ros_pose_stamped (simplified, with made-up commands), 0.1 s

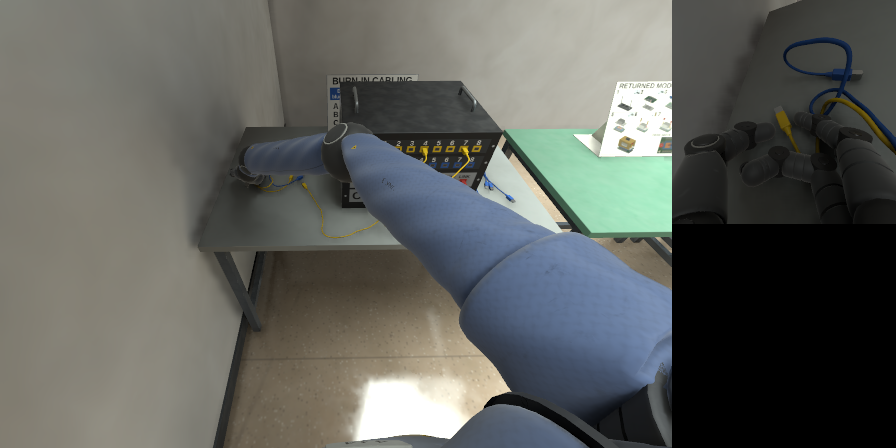R 1191 105 815, 76 10 -64, -15 -93 -33, 0, tips 0 -22 169, 15 22 178, -15 -25 119. Base. Head -14 46. Camera 137 -21 1571, 67 -16 -73, -24 -97 0
pose: {position: {x: 1.1908, y: 0.1048, z: 0.8152}, orientation: {x: -0.896, y: 0.141, z: -0.404, w: 0.121}}
gripper: {position: 0.0000}
thumb: {thumb_x: 0.0000, thumb_y: -0.0224, thumb_z: 0.1687}
index: {index_x: 0.0152, index_y: 0.0220, index_z: 0.1785}
middle: {middle_x: -0.0152, middle_y: -0.0251, middle_z: 0.1187}
base: {forward: 0.0000, left: 0.0000, turn_left: 0.000}
head: {pan: -0.239, tilt: 0.806}

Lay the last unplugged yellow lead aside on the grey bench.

pose: {position: {x: 1.1936, y: 0.1059, z: 0.8124}, orientation: {x: -0.895, y: 0.149, z: -0.404, w: 0.118}}
gripper: {position: 0.0010}
thumb: {thumb_x: 0.0000, thumb_y: -0.0225, thumb_z: 0.1687}
index: {index_x: 0.0152, index_y: 0.0270, index_z: 0.1805}
middle: {middle_x: -0.0152, middle_y: -0.0252, middle_z: 0.1187}
head: {pan: -0.238, tilt: 0.806}
